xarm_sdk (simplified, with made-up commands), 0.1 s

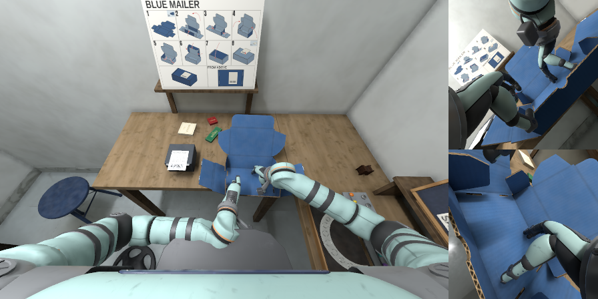R 380 -150 20, -10 -4 -99, 93 34 -11, 81, tips 13 -11 103, 18 89 104, 3 90 105. L 320 -44 81, 51 -10 -86, -84 16 -52, 29, tips 13 -11 90, 13 -68 91, 5 -37 62. Base. Head 0 52. Camera 78 0 661, 59 0 -80, 0 -100 0
right.set_servo_cartesian([380.0, -150.1, 20.0, -173.9, 0.3, 110.3])
right.set_gripper_position(850)
right.move_thumb(12.9, -10.7, 103.2)
right.move_index(18.0, 89.3, 104.2)
right.move_middle(3.4, 89.6, 105.2)
left.set_servo_cartesian([320.0, -43.6, 81.4, -149.0, 0.2, -101.0])
left.set_gripper_position(304)
left.move_thumb(12.8, -10.8, 90.5)
left.move_index(12.9, -67.8, 91.5)
left.move_middle(5.4, -36.8, 62.1)
base.move(0.0, 0.0, 0.0)
head.move(0.0, 51.9)

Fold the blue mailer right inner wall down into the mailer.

right.set_servo_cartesian([378.2, -152.2, 12.5, -171.9, 0.1, 110.2])
right.move_thumb(12.8, -10.7, 103.4)
right.move_index(17.6, 89.4, 104.3)
right.move_middle(3.3, 86.2, 107.1)
left.set_servo_cartesian([318.1, -28.9, 99.2, -149.0, 0.2, -101.0])
left.set_gripper_position(303)
left.move_thumb(12.8, -11.0, 90.3)
left.move_index(12.6, -67.9, 91.5)
left.move_middle(5.4, -36.8, 62.2)
